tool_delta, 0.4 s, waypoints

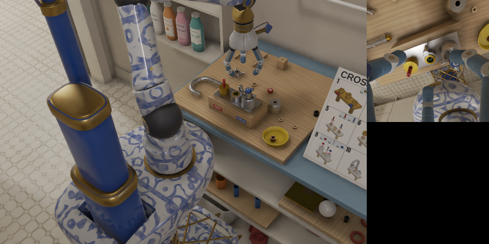R 108 858 1101, 0 100 0, -7 0 -100, 67, tips 0 -41 146, 36 21 147, -36 21 147. Base. Camera 1799, -7 70 71, 99 10 0

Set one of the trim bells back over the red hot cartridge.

R560509535500501420501t500500500i501499500m501501500 B500500499
